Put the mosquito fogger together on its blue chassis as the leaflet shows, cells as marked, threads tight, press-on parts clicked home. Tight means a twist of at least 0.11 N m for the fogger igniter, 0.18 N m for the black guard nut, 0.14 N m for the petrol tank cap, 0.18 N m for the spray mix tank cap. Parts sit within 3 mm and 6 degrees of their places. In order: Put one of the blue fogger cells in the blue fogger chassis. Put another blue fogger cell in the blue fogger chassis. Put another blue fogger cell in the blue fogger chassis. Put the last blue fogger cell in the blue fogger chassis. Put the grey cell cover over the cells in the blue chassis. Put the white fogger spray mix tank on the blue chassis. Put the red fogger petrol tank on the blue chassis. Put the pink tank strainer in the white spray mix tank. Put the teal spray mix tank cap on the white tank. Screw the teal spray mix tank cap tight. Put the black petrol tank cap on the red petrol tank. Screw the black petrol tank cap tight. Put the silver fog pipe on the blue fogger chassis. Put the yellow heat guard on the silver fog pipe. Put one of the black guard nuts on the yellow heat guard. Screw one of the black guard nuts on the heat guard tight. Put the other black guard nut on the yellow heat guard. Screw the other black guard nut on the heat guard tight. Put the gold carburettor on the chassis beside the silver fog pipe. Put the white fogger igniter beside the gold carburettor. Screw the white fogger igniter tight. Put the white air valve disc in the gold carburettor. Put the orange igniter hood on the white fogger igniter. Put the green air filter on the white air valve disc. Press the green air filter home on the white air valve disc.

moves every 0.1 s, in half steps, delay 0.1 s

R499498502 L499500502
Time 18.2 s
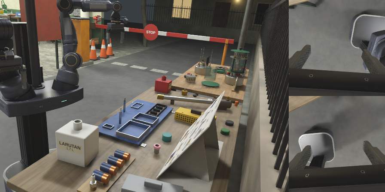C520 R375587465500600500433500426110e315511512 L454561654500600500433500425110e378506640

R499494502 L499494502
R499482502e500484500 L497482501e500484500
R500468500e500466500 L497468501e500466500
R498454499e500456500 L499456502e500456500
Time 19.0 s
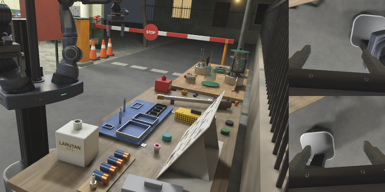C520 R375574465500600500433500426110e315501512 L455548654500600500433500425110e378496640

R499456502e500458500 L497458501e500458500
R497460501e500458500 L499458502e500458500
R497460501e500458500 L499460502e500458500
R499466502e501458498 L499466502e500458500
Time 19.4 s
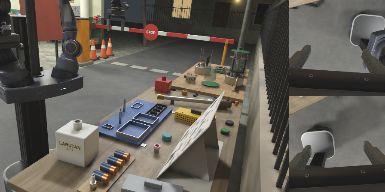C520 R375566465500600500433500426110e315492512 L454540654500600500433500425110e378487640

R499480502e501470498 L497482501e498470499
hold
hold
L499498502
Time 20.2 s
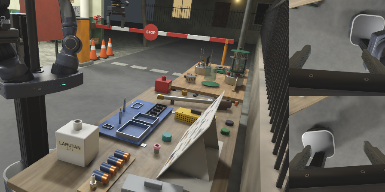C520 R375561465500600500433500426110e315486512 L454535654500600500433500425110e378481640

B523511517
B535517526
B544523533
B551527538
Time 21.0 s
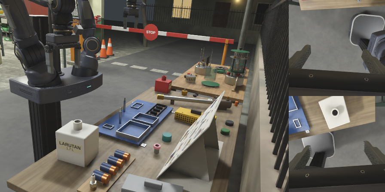C520 R436561464500600500448500415110e363486501 L480535665500600500448500415110e405481638

B547524536
B540521531
B531516523
B520510514
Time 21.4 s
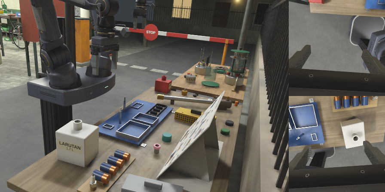C520 R471561469500600500457500410110e396486498 L494535673500600500457500410110e422481638

B509504506
hold
hold
hold
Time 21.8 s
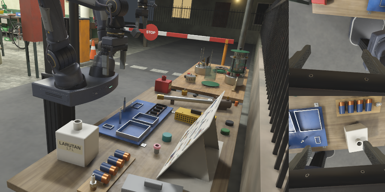C520 R476561470500600500458500409110e404486498 L496535675500600500458500409110e427481639

hold
hold
hold
hold
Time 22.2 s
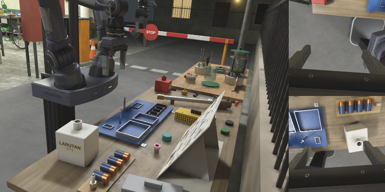C520 R476561470500600500458500409110e405486498 L496535675500600500458500409110e427481639

R504530493500480500476
R510566485500456500500
R516598479500436500500
R518616474500424500500
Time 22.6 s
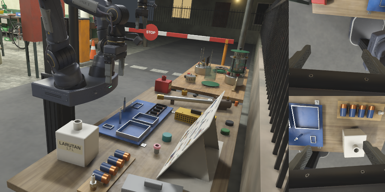C520 R478570468500600500478500402110e407487495 L496535675500600500458500409110e427481639

R521626473500418500500
R522628471499416497500
R522628471499416497500
R520626470498416499500
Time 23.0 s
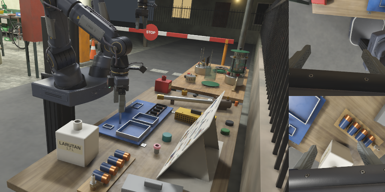C520 R482597462500600501537501407086e418496483 L496535675500600500458500409110e427481639

R520628470498416499500
R521620473498420499500e540588437
R517600480500434500500e530578450
R511570483499454497500
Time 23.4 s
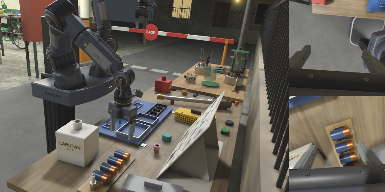C520 R487624456499600500583501445086e428513470 L496535675500600500458500409110e427481639

R505534491499474497500
R502510496
hold
hold
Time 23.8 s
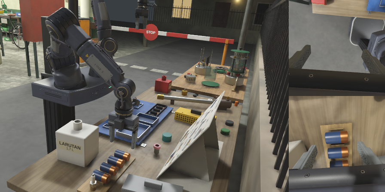C520 R488631454500600500591500459086e430520466 L496535675500600500458500409110e427481639

hold
hold
R496496503
hold
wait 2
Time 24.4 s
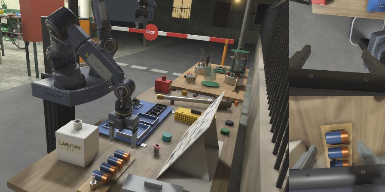C520 R488631455500600500591500459086e430520466 L496535675500600500458500409110e427481639

R499532502499502502500
R498562504499504502500
R498564504
R499544502498502499491
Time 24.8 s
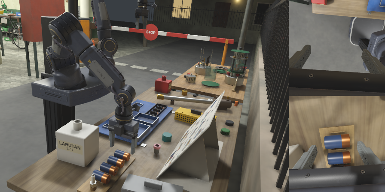C520 R488639455499600500590501457086e433524465 L496535675500600500458500409110e427481639

R500520500
hold
hold
hold
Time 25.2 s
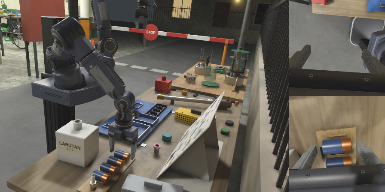C520 R488643455500600499590500457080e436527464 L496535675500600500458500409110e427481639

R499498502500498500491
hold
R497498501500500500491
hold
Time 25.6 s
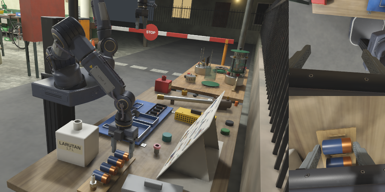C520 R488643455500600499590500457062e436527464 L496535675500600500458500409110e427481639

R497498501500500500491
hold
hold
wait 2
R500468504
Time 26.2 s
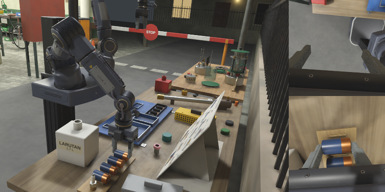C520 R488643455500600500590500457060e435527464 L496535675500600500458500409110e427481639

R504436513
R517424550
R529430587
R537448610
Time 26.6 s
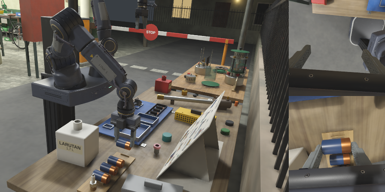C520 R491631462500600499590500457060e434520467 L496535675500600500458500409110e427481639

R539464620
R541478628e545484539
R541484625
R541490628
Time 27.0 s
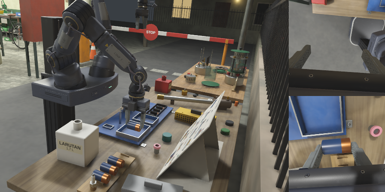C520 R498625484499600499590500457060e441513477 L496535675500600500458500409110e427481639

R542492626
R542496626
R542496623
R541496628
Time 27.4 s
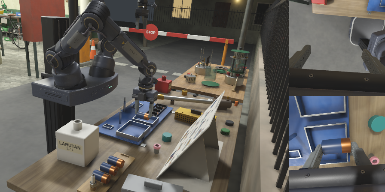C520 R508623510499600499590500457060e454513488 L496535675500600500458500409110e427481639

R541498628
R542498623
R542498623501498498500
R541498625e550532576
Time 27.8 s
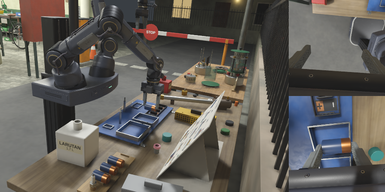C520 R519623541499600499590500457060e467516503 L496535675500600500458500409110e427481639

R542498623
R542500623
R542502623
R540508622
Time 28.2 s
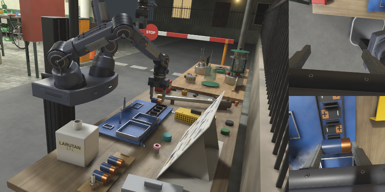C520 R527623564499600499591500458060e477523521 L496535675500600500458500409110e427481639

R537516614
R527528582
R516534547
R506524519
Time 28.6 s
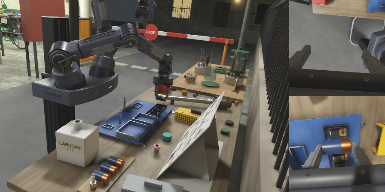C520 R535627588499600499591500458060e483534541 L496535675500600500458500409110e427481639

hold
hold
hold
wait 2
R497498496
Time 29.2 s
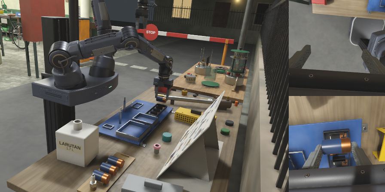C520 R536631590500600499591500458060e484537543 L496535675500600500458500409110e427481639

hold
hold
hold
R497520496
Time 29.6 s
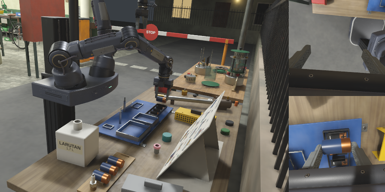C520 R536631590500600500591500458060e484537543 L496535675500600500458500409110e427481639

R497540496
R497544496
R498530499
R498516499
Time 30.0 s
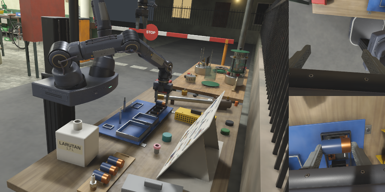C520 R536638589500600499591500458060e485541544 L496535675500600500458500409110e427481639

hold
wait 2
R496498498500498500513
hold
hold
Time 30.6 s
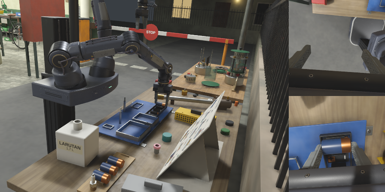C520 R536640589500600500591500458060e485542544 L496535675500600500458500409110e427481639

hold
hold
hold
hold
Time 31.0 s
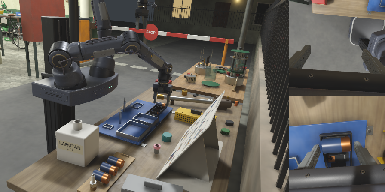C520 R536640589500600500591500459073e485542544 L496535675500600500458500409110e427481639

hold
R495470488500510500513
R488446471500522500500
R475450431500546500500e483436442
R459474393502566501500e479434419
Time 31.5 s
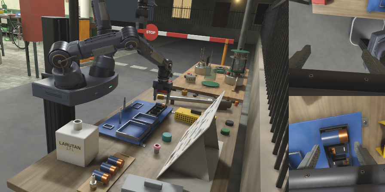C520 R534633585500600500586500449073e484537541 L496535675500600500458500409110e427481639

R453488369500578500500e471434413
R452496371500578500500
R451498373500578500500
R452498371500580500500
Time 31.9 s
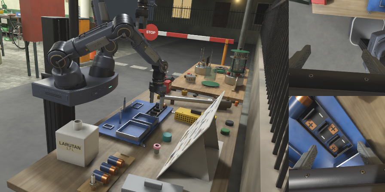C520 R525631559500600500545500411086e478523524 L496535675500600500458500409110e427481639

R452498371500580500500
R453498369499578502500
R451498368499578502500
R452500371500578500500
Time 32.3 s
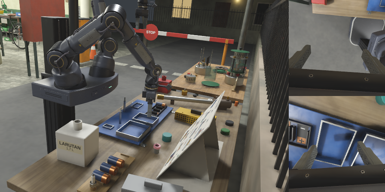C520 R515631531500600500488500401086e469514512 L496535675500600500458500409110e427481639

R453500374500578500500
R451498368500580500500
R451498368500578500500
R452498371500578500500
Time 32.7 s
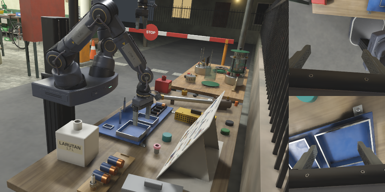C520 R506631507500600500441500420086e460509501 L496535675500600500458500409110e427481639

R452498371500578500500
R454498372500576500500e466504453
R453500369497578501500e468508454
R453500374499578502500
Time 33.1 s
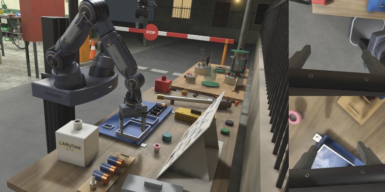C520 R495631476500600501404500472086e452508491 L496535675500600500458500409110e427481639

R453498374500578500500
R457498380498572499500
R463498399497560501500
R474500430500544500500
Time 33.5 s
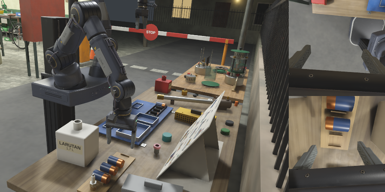C520 R487631453500600500402500522086e447511482 L496535675500600500458500409110e427481639

R485500463500524500500
hold
hold
hold
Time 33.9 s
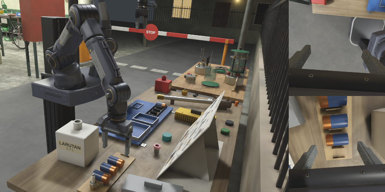C520 R483631442500600501409499542086e446514479 L496535675500600500458500409110e427481639

hold
R499498502
R500498504
hold
hold
